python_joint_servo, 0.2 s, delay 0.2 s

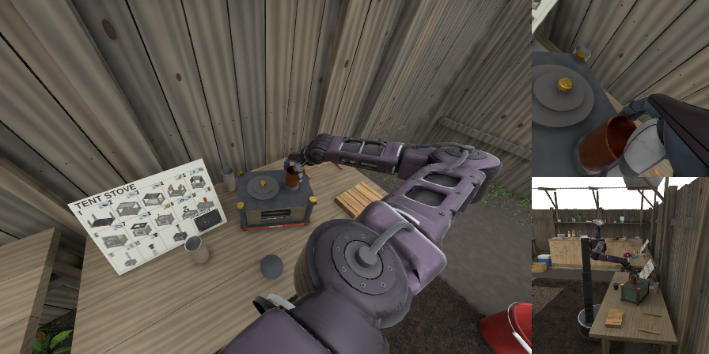R joints 93 114 -110 113 61 -43 35, 313 -510 957, -1 0 -100, 92 -39 -1, 73, tips 12 -4 105, 20 82 106, 5 82 105, -8 34 55, -18 33 50. Torso joints 711. Base. Head -52 46. Camera 99 -67 1434, 43 -55 -72, -79 -62 0
arm.servo_j([1.626, 1.990, -1.913, 1.977, 1.070, -0.751, 0.604])
arm.gripper.move(0.073)
arm.move_thumb(0.012, -0.004, 0.105)
arm.move_index(0.020, 0.082, 0.106)
arm.move_middle(0.005, 0.082, 0.105)
arm.move_ring(-0.008, 0.034, 0.055)
arm.move_little(-0.018, 0.033, 0.050)
torso.move(0.711)
base.move(0.000, 0.000, 0.000)
head.move(-0.907, 0.801)

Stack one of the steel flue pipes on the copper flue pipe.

arm.servo_j([1.633, 1.977, -1.740, 2.005, 1.172, -0.906, 0.552])
arm.gripper.move(0.078)
arm.move_thumb(0.012, -0.006, 0.105)
arm.move_index(0.020, 0.085, 0.105)
arm.move_middle(0.005, 0.085, 0.105)
arm.move_little(-0.017, 0.033, 0.049)
